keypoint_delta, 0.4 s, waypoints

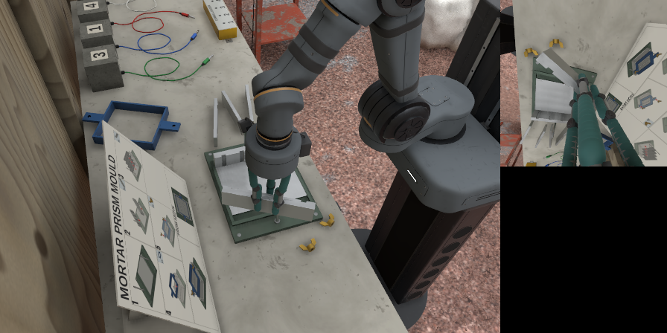R 47 738 520, -1 100 -1, -22 -1 -98, 28. Base. Camera 894, 1 77 64, 100 -1 0

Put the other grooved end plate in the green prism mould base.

R518505566481500493520502515 B500500500
